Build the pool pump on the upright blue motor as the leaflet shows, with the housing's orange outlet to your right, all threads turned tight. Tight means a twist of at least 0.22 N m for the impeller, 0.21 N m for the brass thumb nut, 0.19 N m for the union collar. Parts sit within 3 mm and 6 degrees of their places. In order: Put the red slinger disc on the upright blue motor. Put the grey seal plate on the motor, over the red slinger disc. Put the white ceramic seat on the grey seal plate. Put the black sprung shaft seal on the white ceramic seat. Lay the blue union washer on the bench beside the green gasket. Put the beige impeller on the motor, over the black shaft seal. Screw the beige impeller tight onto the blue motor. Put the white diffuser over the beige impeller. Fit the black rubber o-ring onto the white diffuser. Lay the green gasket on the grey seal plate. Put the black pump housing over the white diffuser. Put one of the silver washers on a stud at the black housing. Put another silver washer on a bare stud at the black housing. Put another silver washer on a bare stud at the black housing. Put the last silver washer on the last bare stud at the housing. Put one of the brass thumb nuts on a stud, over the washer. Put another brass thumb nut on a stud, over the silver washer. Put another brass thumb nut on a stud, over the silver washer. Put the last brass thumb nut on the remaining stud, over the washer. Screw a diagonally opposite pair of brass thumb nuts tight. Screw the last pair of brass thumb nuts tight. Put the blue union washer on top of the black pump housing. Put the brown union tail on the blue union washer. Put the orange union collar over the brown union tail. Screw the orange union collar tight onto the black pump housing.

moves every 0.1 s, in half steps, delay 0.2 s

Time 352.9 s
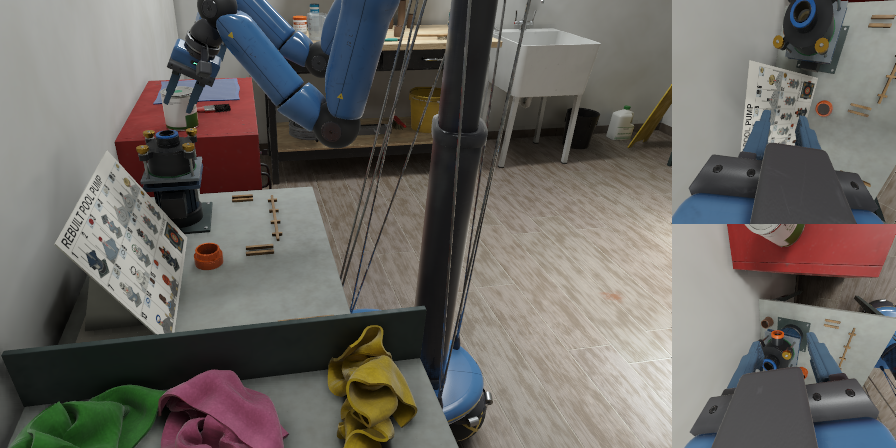C530 R407584625460591493579538548063e493580616 L414584524452587511587546517038e500587503

R505492518506488504500
R500498502
hold
hold
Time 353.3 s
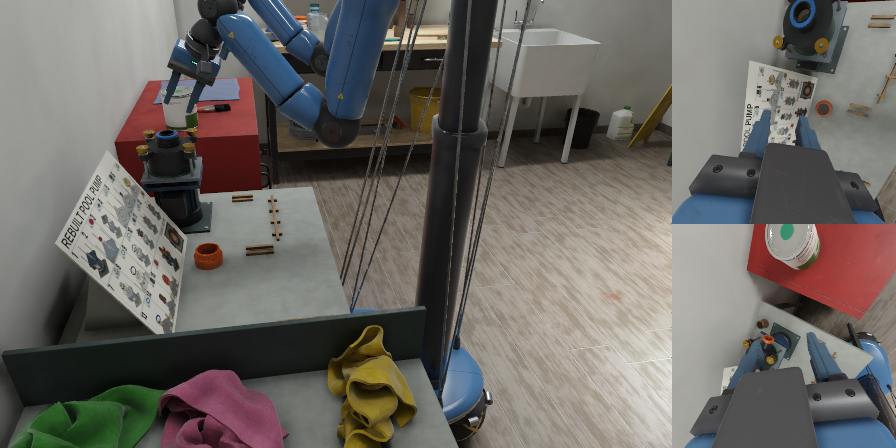C530 R410581633455589492567539563063e494580619 L414584524452587511587546517038e500587503

hold
hold
B500500506
B501500516
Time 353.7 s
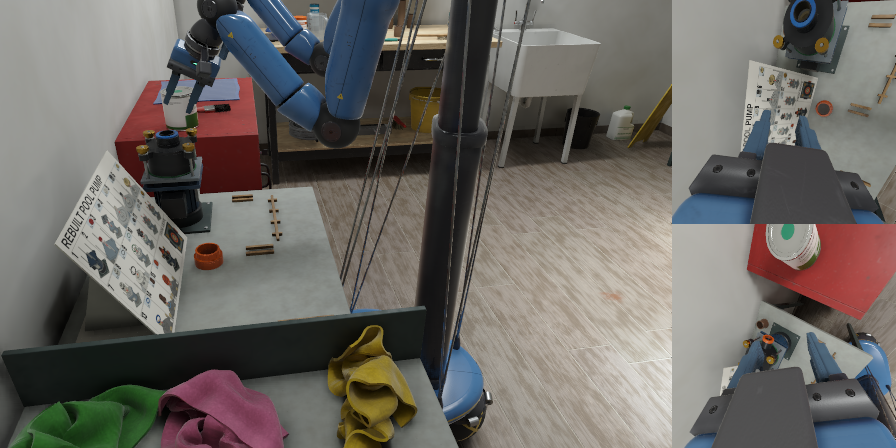C530 R410581633456589492567539563063e494580619 L414584524452587511587546517038e500587503

B502499527
B503499537
B504499547
B505500555
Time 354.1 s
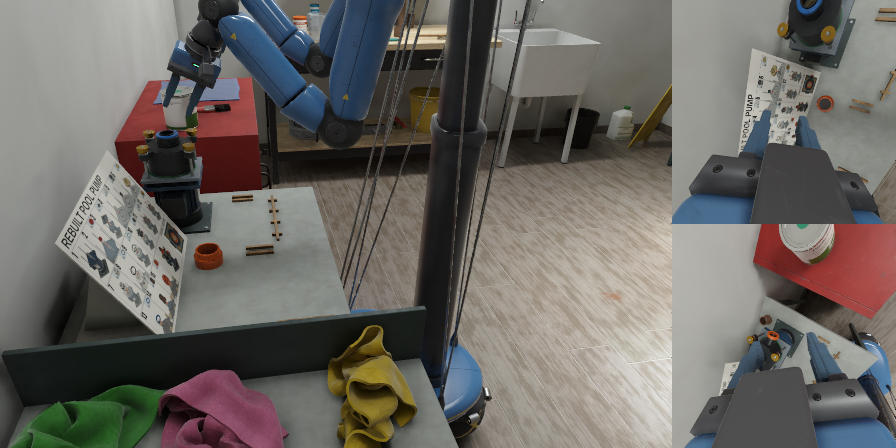C530 R403581623456589489562539568063e488580615 L416584514451587508585546524038e503587500

B505500562
B505499568
B506499573
B506499576
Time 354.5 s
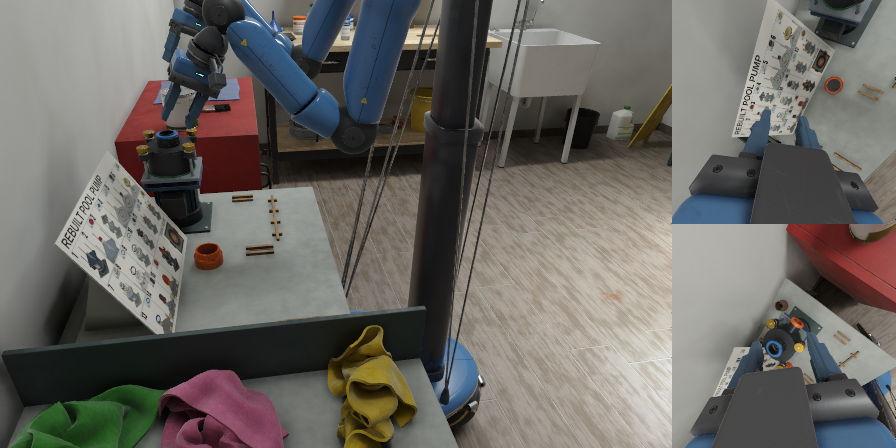C530 R390581595459589481548539578063e475580604 L422584491450587498580546539038e511587494

B506499577
B506499576
B506499575
B506499571
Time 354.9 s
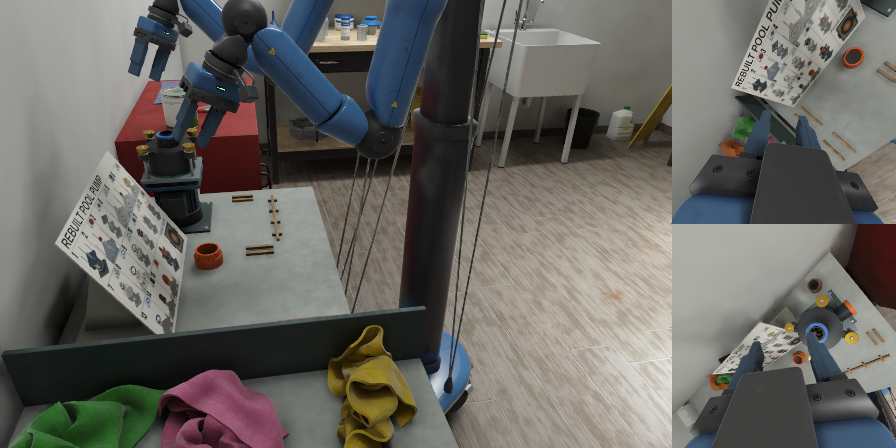C530 R381581558465589472528539588063e461580586 L437584465452587487568546557038e522587488

B505499566
B505499559
B504499551
B503500542
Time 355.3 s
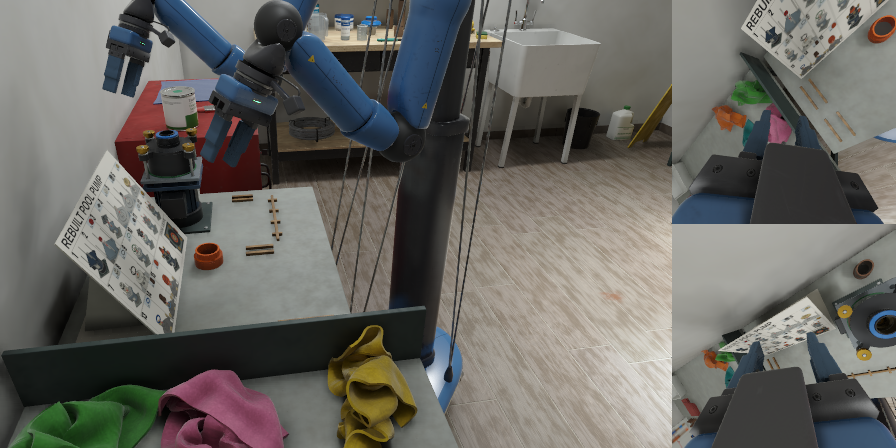C530 R380581522472589465508539592063e453580569 L456584443456587476554546571038e533587486

B502500533
B502500522
B501499511
hold
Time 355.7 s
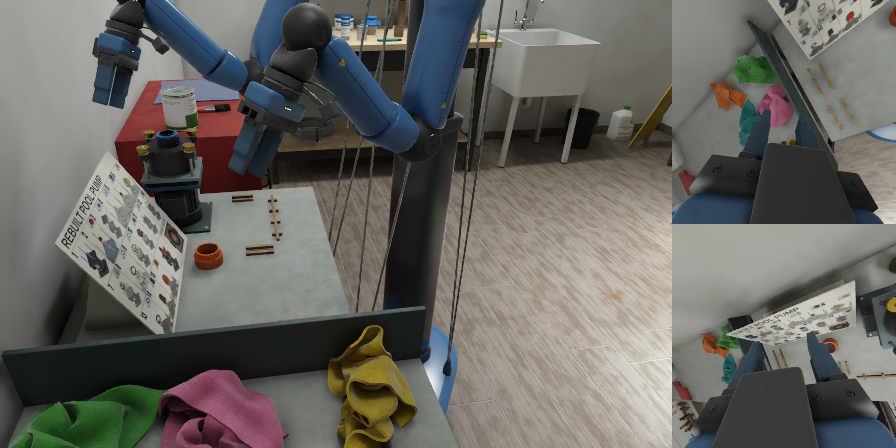C530 R383581508475589462500539592063e451580560 L465584436458587473547546575038e539587485

hold
hold
hold
hold
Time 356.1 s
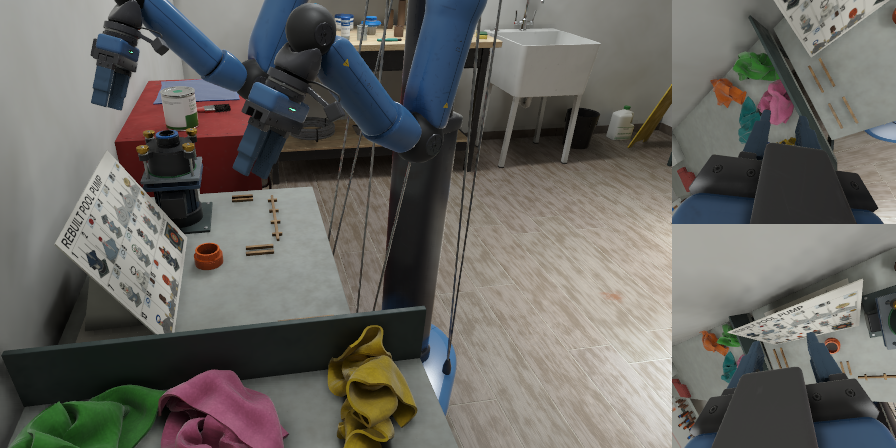C530 R383581508475589462500539592063e451580560 L465584437459587472547546575038e539587485

hold
R500504500 L500504500
R500516500e500516500 L500516500e500516500
R500532502e500534500 L500532502e500534500
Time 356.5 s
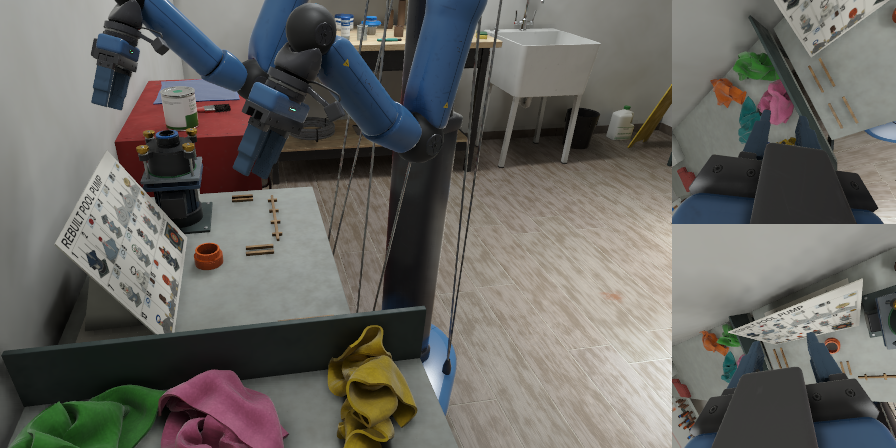C530 R383581508475589462500539592063e451580560 L465585436459587473547546575038e539587485

R500544502e502544500 L500544502e502542502
R500548500e504544502 L500548500e504542504
R500546498e504542502 L500546498e504542502
R500542500e502540500 L500542498e502540500
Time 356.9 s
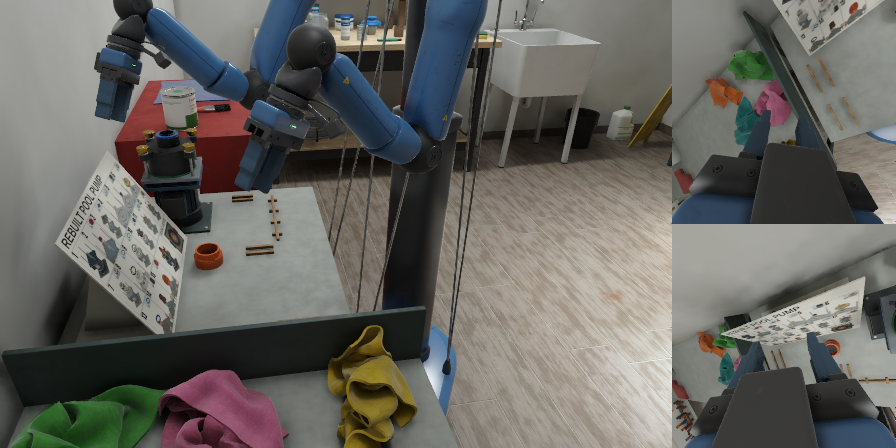C530 R383590508475589462500539592063e451588560 L465594437459587472547546575038e540595486

R500538500e500540500 L500538500e500540500
R500538500e500540500 L500538502e500540500
R500538500e500540500 L500538502e500540500
R500534500e498538498 L500534500e498540498
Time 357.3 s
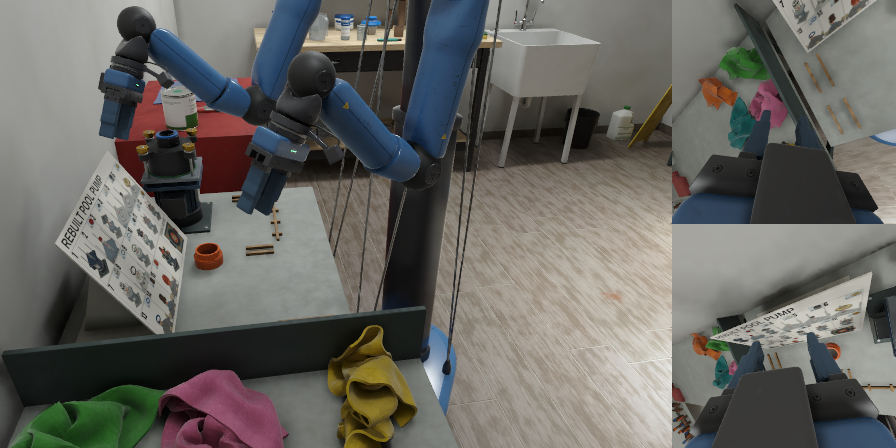C530 R383601508475589462500539592063e452597560 L465604436459587472547546575038e540604486

R502524500e492536496 L500524500e490536493
hold
R500500500
L502498500
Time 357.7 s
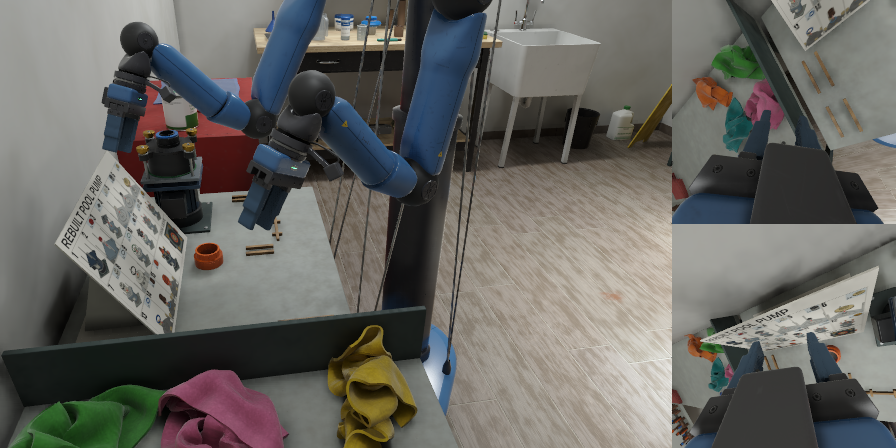C530 R383605508476589462500539592063e451604559 L465609436459587472547546575038e539612485

hold
hold
R489506527502490504503
R477510553504478508500
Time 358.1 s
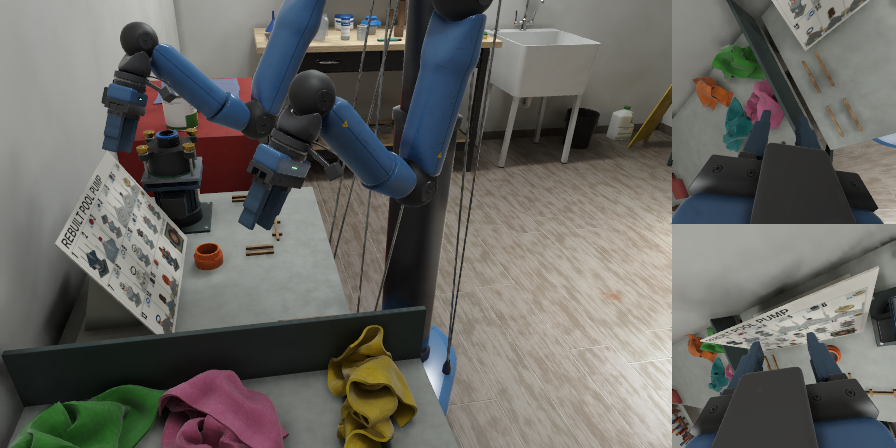C530 R382605508476589462498539592063e451604559 L466608436459587472547546575038e539611485

R468514572505472512500
R462516582505468514500
R462516586507466514500
R464514584509466512500
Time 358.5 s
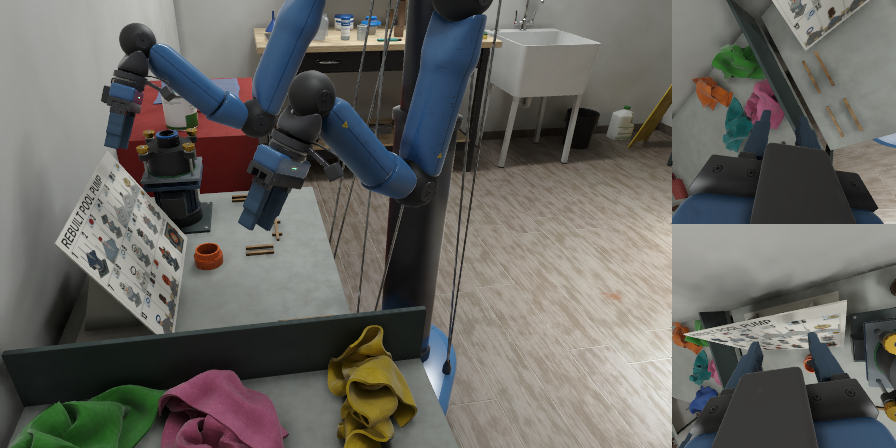C530 R375608525476588460474534590066e450605566 L465608436459587472547546575038e539611485

R464514582509466514500
R462514582507466518500
R462516584509466516500
R462516586511466513500
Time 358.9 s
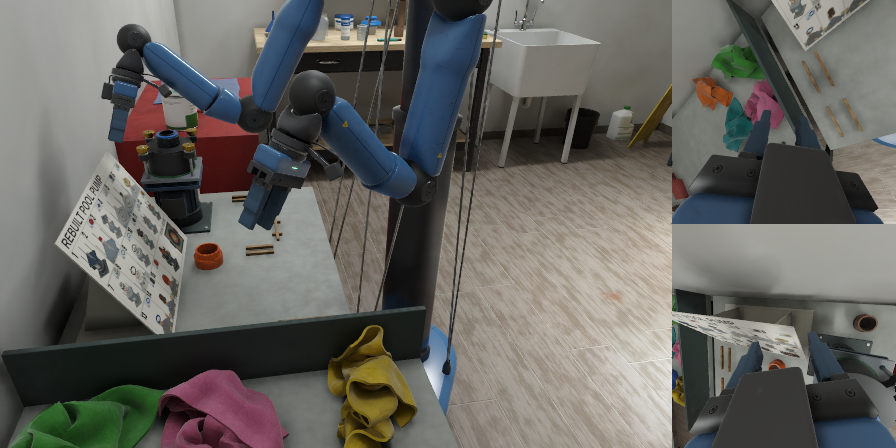C530 R368611541477588459451526583066e447604574 L465609436459587473547546575038e539611485

R464516586511466511500
R464516584509466510500
R464522582509466510500
R468532576509466510500
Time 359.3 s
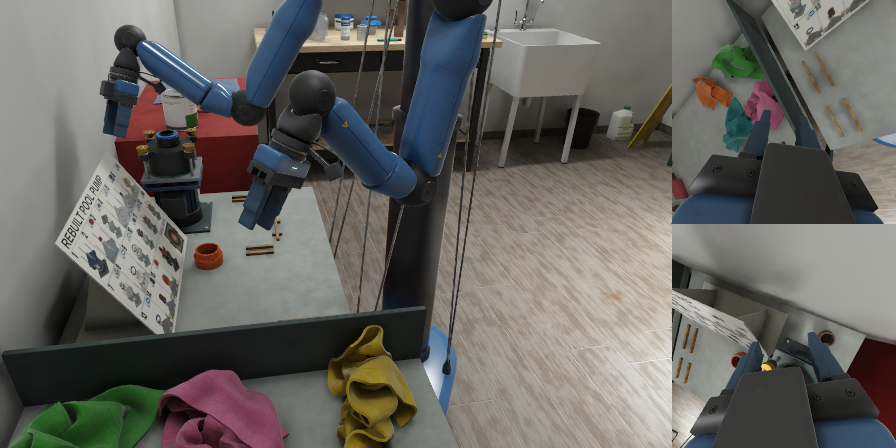C530 R359615560480589459429516569066e441601581 L465608436459587472547546575038e539611485

R477554561508464504500
R486574543506462496500
R493586524504462498500
R497590510504464508500
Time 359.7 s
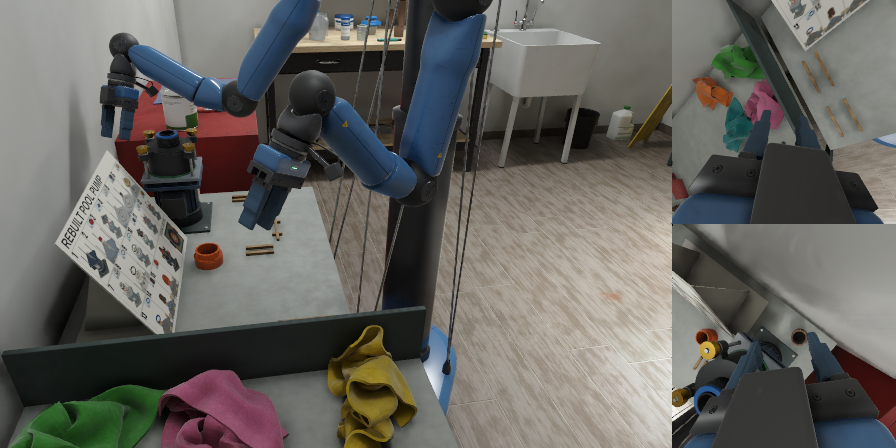C530 R354626574490591459412512547066e435597586 L466608436459587472547546575038e539611485

R502594502503464512500
R504592500503466510500
R502590500503466510500
R500588500501466512500
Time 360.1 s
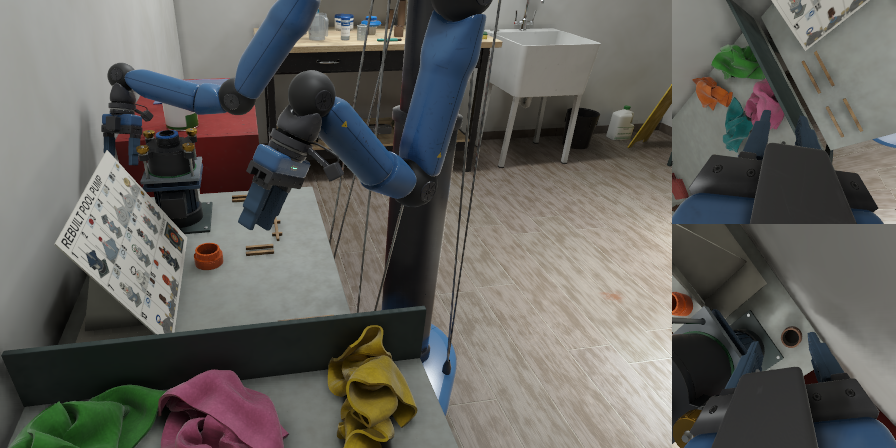C530 R354647575497591458402506521066e435597587 L465609436459587472547546575038e539611485

R502576500501474510500
R500556500500484506500
R500530500500492502500
hold
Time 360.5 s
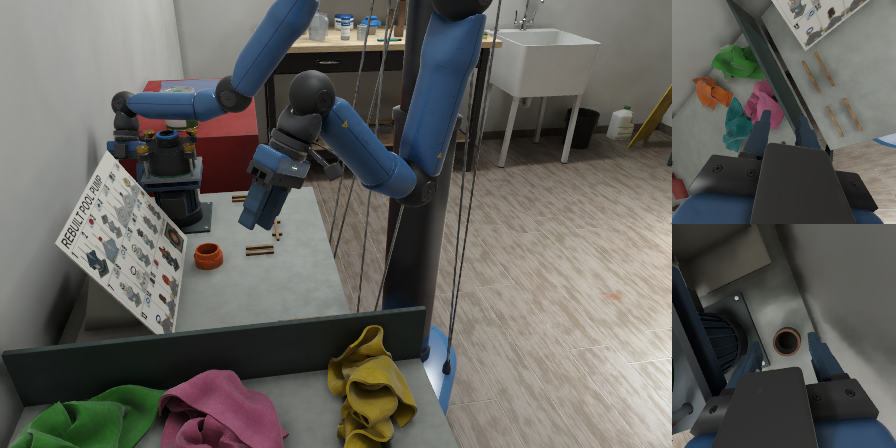C530 R354665575500591458400500500066e432595587 L465609436459587472547546575038e539611485

hold
hold
hold
hold
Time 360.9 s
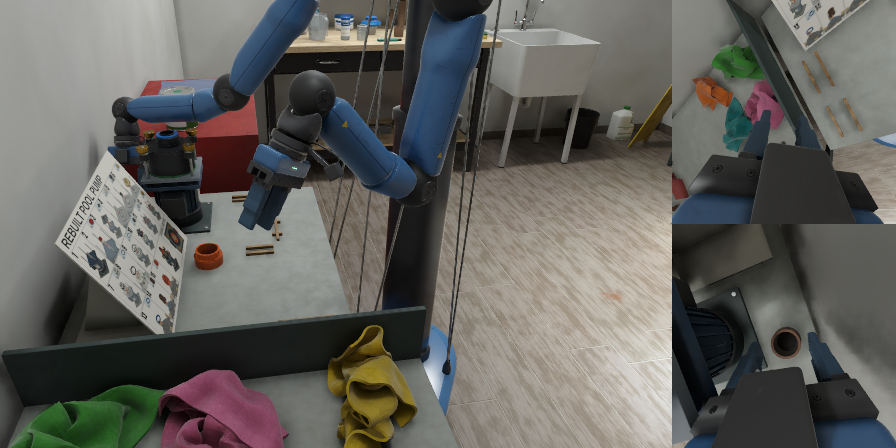C530 R354665575500591458400500500066e431595587 L465609436459587472547546575038e539611485

hold
R500514502500494500500
R500530504500488500500
R500540502
R498544500
R500538500
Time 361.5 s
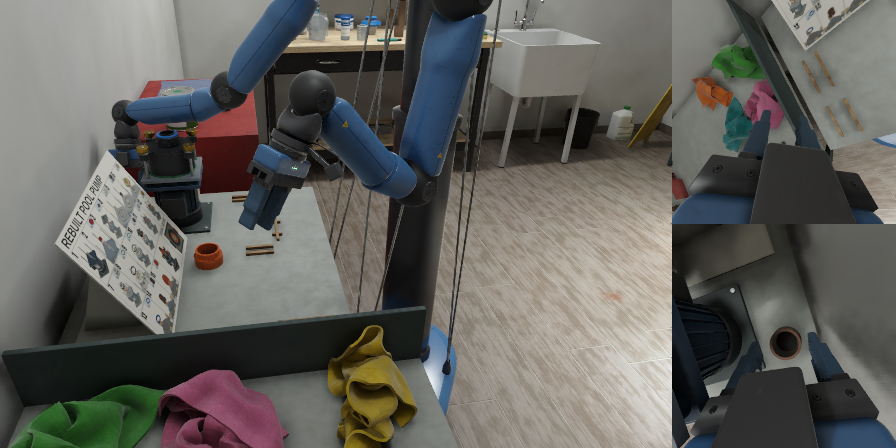C530 R354669575502591458400500495066e427592588 L466609436459587472547546575038e539611485

R500526500
R500514500
hold
hold
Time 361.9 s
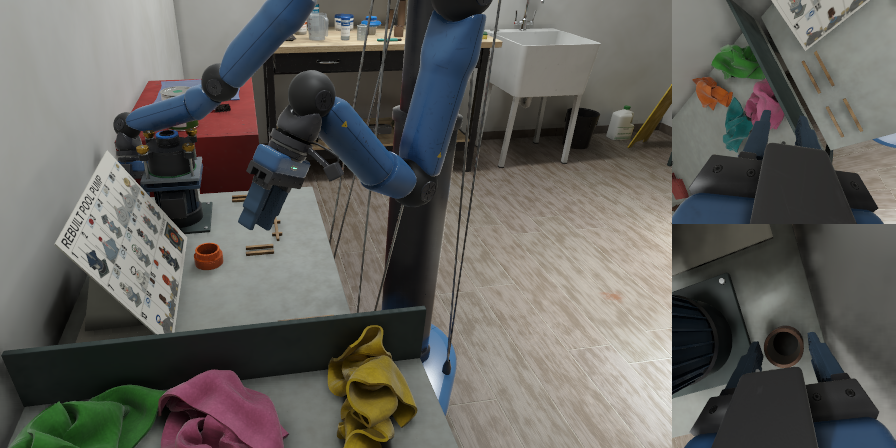C530 R354677575502591458400500495066e423588589 L465609436459587472547546575038e539611485

R502500500500500500476
hold
hold
hold
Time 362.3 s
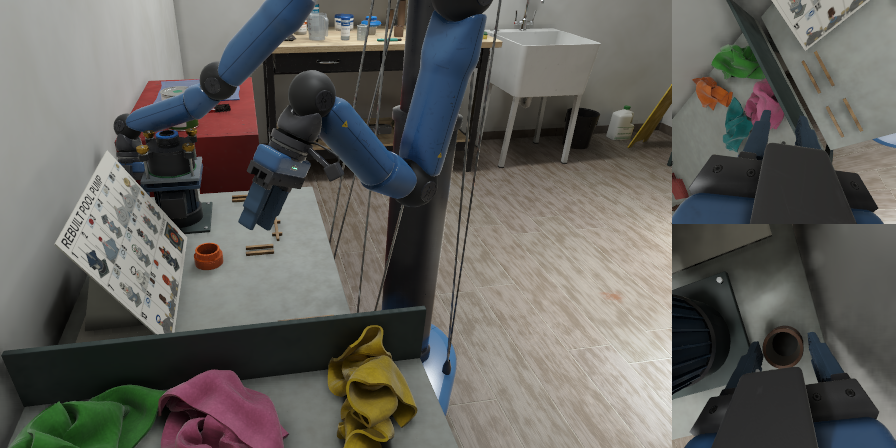C530 R354677575502591458400500495066e423588589 L465609436459587472547546575038e539611485

hold
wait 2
R500500500500500500492
hold
hold
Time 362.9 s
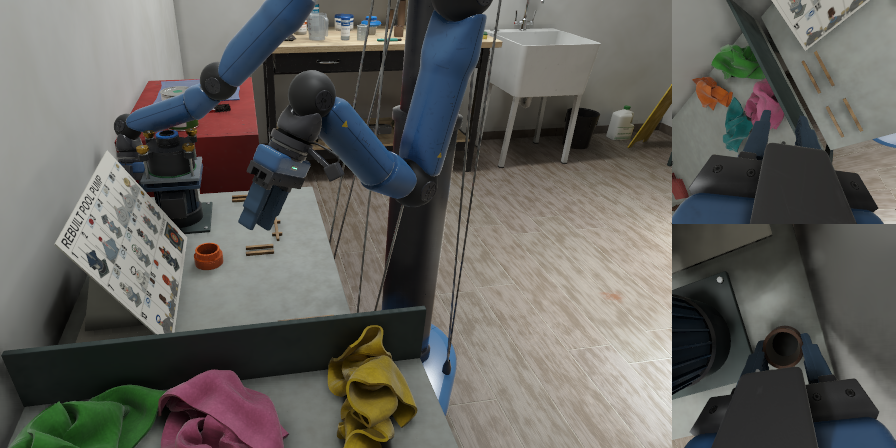C530 R354677575502591458400500495048e423588589 L465609436459587472547546575038e539611485

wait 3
R500468500
R500434500
R502414498
R506404494
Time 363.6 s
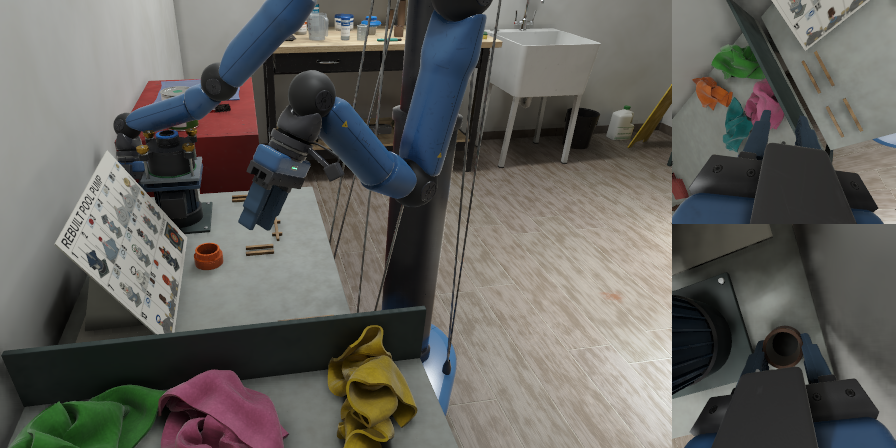C530 R354673575502591458400500495047e428592588 L465609436459587472547546575038e539611485

R505400490
R505400486 L500500500
R507402482500502502500
R509404478498506504500
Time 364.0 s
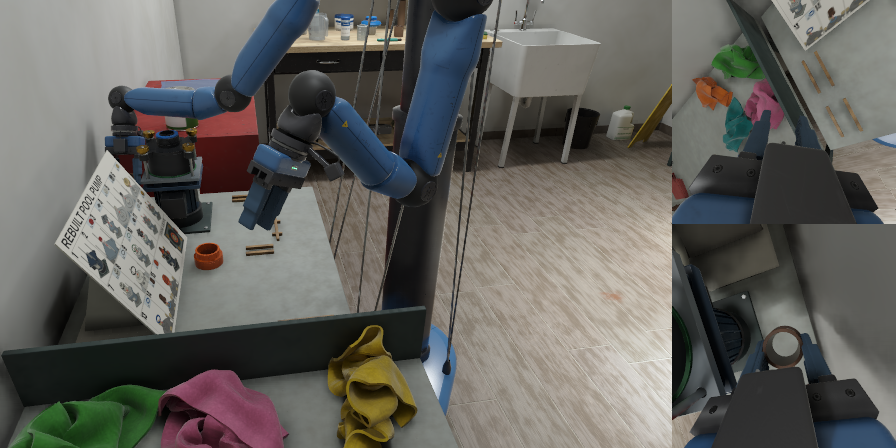C530 R355652574502591458400499495047e433596586 L466609436459587472547546575038e539611485

R510406469496512506500
R514408463496518508500
R516410455497520510500
R519416447495520512500
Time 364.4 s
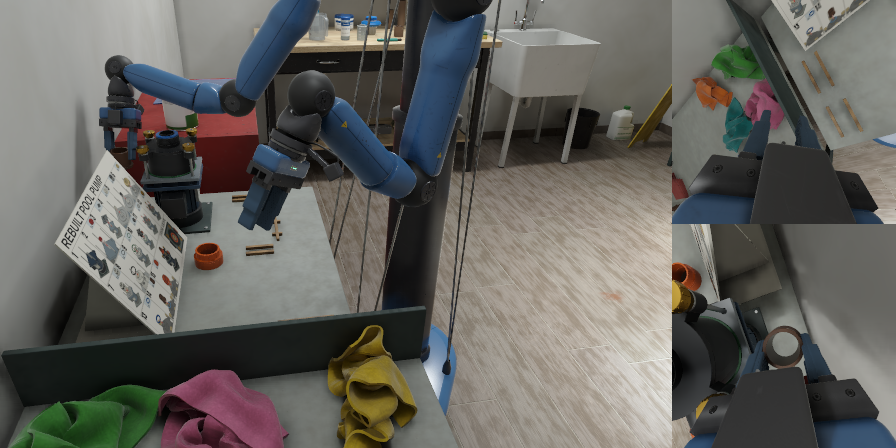C530 R357631568495590458400495502047e437599584 L465609436459587472547546575038e539611485

R521426439493520514500
R525434433493520514500
R530442426492518508500
R532448422492518502500
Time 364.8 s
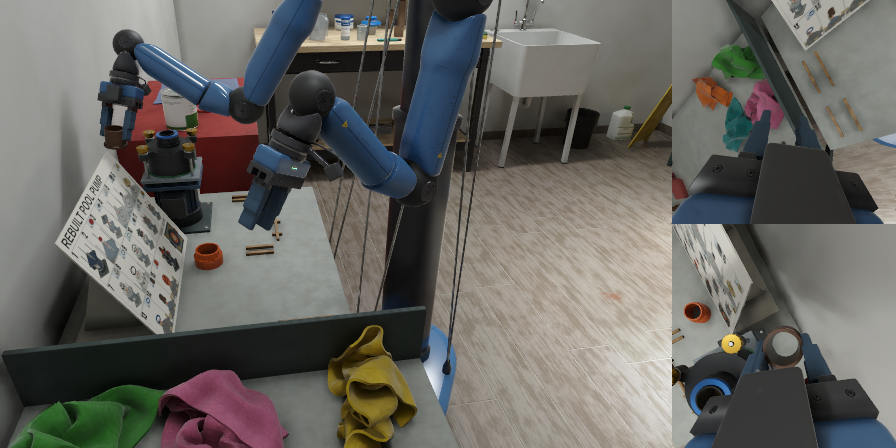C530 R361614556479587456403485518047e444603579 L465609436459587472547546575038e539611485

R532450422492518504500
R532452424492516506500
R527460437492514506500
R519468451494512506500
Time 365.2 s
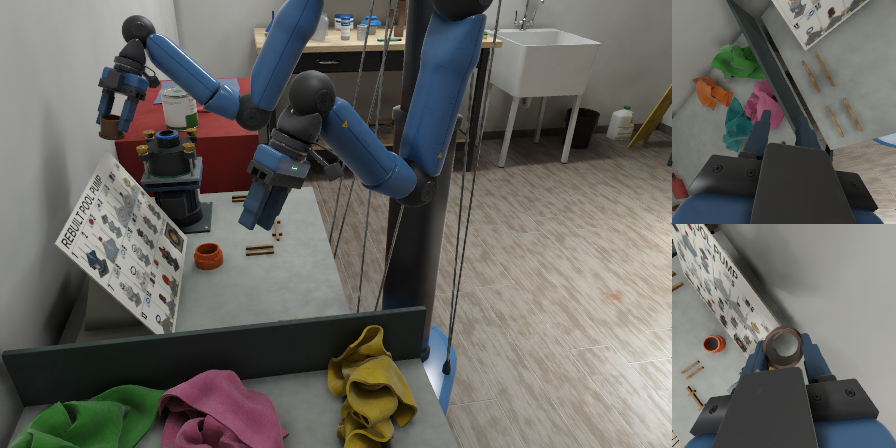C530 R368602539468584456407482533047e448605573 L465609436459587472547546575038e539611485

R511482473496506504500
R504494492
hold
hold
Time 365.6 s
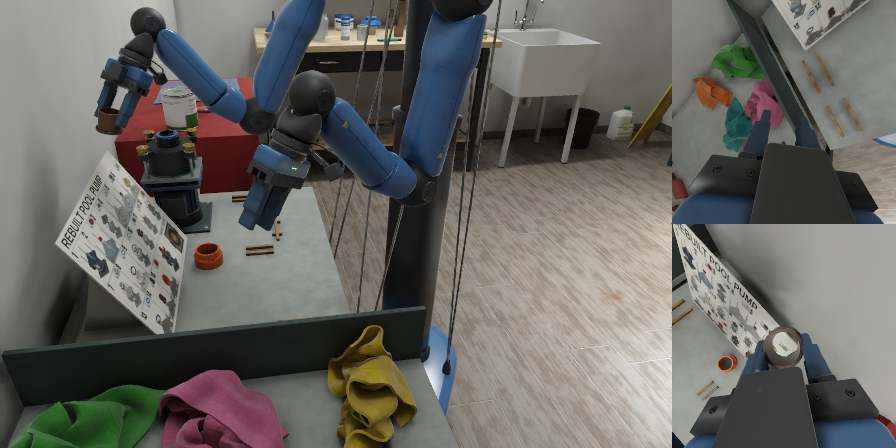C530 R372596530462581455410480540047e449605570 L465609436459587472547546575038e539611485

hold
B500500499
B499500492
B498501480
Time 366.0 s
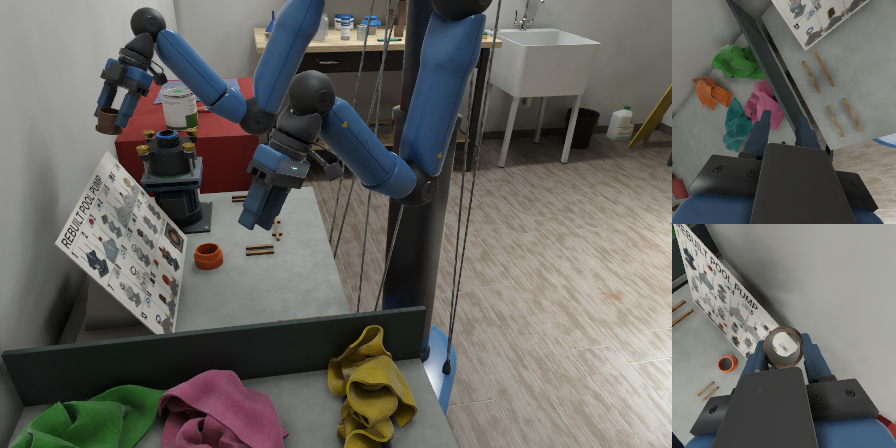C530 R372596531462581455410480540047e449605570 L465609437459587473547546575038e539611485

B496501466
B495501453
B493502442
B493503435
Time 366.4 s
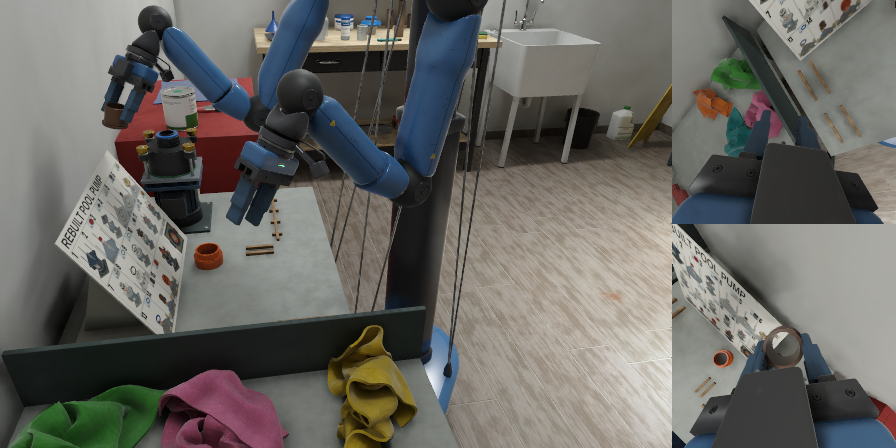C530 R372596546458581459415480548047e453605579 L456609444456587477554546570038e534611486

B492503430
B492502429
B492502430
B493502434
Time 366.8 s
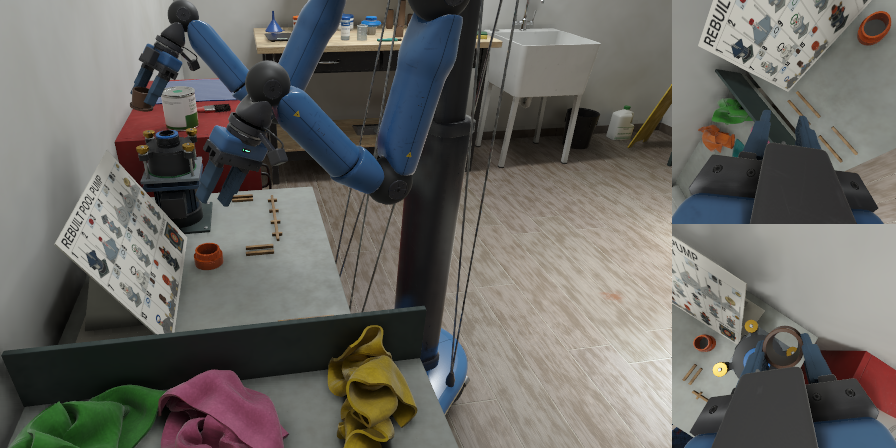C530 R379596582451581469427480565047e464605597 L439609465452587486568546557038e524611489

B494502441
B495502451
B496502463
B497501477
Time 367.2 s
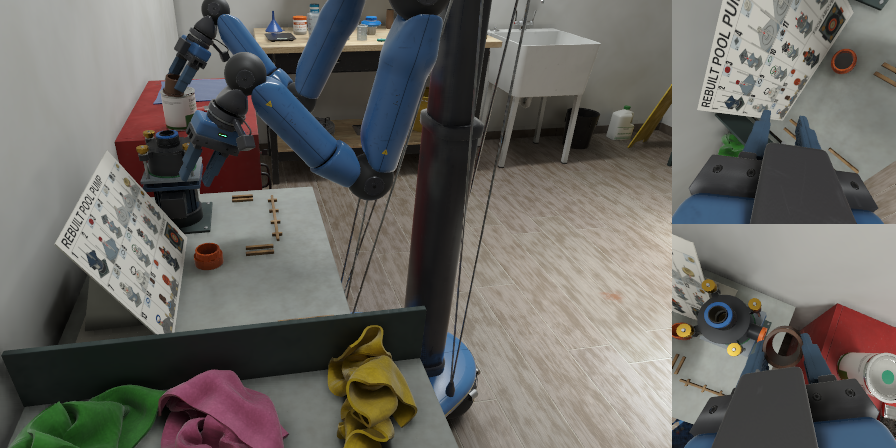C530 R390596612446581478440481577047e477605610 L428608485451587495577546544038e516611493

hold
hold
hold
hold
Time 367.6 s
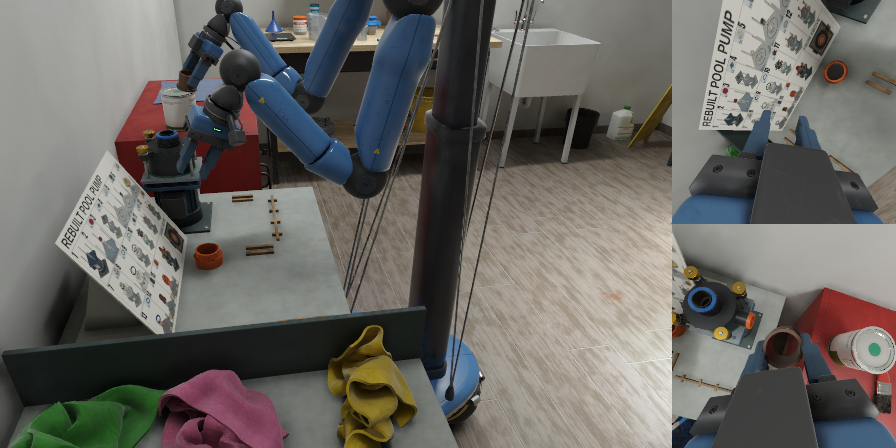C530 R394596617445581481443480580047e480605612 L426609489450587497579546541038e514611494

hold
hold
R501504474498506496500
R497510446496512492500
